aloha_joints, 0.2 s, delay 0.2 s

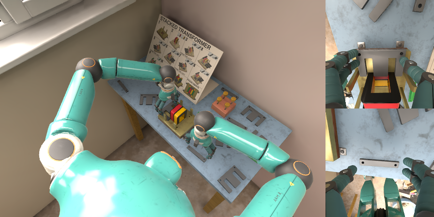R joints 75 38 -70 112 -104 92 3, 360 -52 55, -1 -1 -100, -10 -100 1, 90, tips 0 -54 145, 12 53 147, -12 53 147. L joints 87 52 -86 90 -89 75 34, 487 175 53, -2 2 -100, 93 -37 -3, 79, tips 0 48 146, 12 -49 147, -12 -48 147. Torso joints 485. Base. Camera 11 -130 916, 44 31 -84, 51 -86 -6
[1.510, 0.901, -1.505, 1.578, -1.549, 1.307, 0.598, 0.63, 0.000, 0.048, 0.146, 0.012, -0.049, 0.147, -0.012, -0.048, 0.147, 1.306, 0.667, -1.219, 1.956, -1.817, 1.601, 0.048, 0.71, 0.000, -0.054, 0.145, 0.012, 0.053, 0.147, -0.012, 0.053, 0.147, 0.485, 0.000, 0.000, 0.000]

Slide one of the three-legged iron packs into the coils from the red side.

[1.513, 0.879, -1.505, 1.586, -1.554, 1.308, 0.628, 0.51, 0.000, 0.030, 0.144, 0.012, -0.035, 0.146, -0.012, -0.034, 0.146, 1.306, 0.667, -1.219, 1.956, -1.817, 1.601, 0.047, 0.72, 0.000, -0.054, 0.145, 0.012, 0.053, 0.147, -0.012, 0.053, 0.147, 0.485, 0.000, 0.000, 0.000]
